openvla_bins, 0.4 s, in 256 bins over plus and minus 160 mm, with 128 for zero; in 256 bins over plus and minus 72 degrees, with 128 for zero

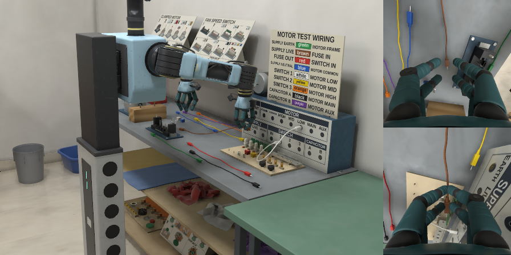R 227 -7 1997, -1 96 27, 69 -19 70, 0, tips 18 -4 131, 19 6 132, -19 10 130, -19 -11 130. L -24 -94 2216, 0 96 27, -73 18 -66, 20, tips 19 18 131, 19 -18 131, -19 -18 131, -19 18 131. Base. Camera 1437, 1 -96 -27

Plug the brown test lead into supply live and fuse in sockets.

129 128 128 128 127 128 0 128 128 128 128 128 128 128 128 128 128 128 128 128 128 128 128 128 128 46 128 128 128 128 128 128 128 128 128 128 128 128 128 128 128
